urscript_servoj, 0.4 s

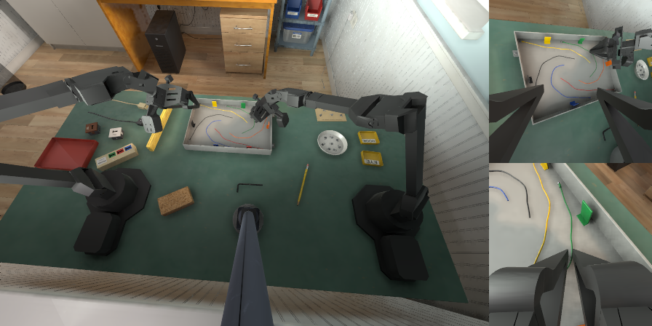R joints 48 40 76 17 31 153, 455 11 23, 27 52 -81, 89 -45 0, 5. L joints 40 -19 124 9 40 -157, 325 219 190, 38 -45 -81, -28 -89 36, 66. Camera -98 5 647, 44 3 -90, 7 -100 0
servoj([0.8346, 0.6947, 1.3284, 0.2972, 0.5331, 2.6646]) # right
rq_move(236) # right
servoj([0.7034, -0.3402, 2.1657, 0.1506, 0.7016, -2.7328]) # left
rq_move(0) # left

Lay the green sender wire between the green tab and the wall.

servoj([0.8357, 0.6935, 1.3326, 0.3055, 0.5272, 2.6569]) # right
rq_move(250) # right
